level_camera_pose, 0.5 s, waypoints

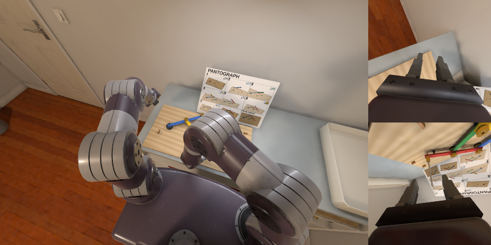R 162 680 314, 61 58 54, -66 0 75, 60. L -179 666 595, -5 79 61, 72 -40 57, 36. Base. Head 19 57. Camera 843, 0 84 54, 100 0 0
R541670328561558554434500575060 L455667399495579561572460557036 B500500500 E500500

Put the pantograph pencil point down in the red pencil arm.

done
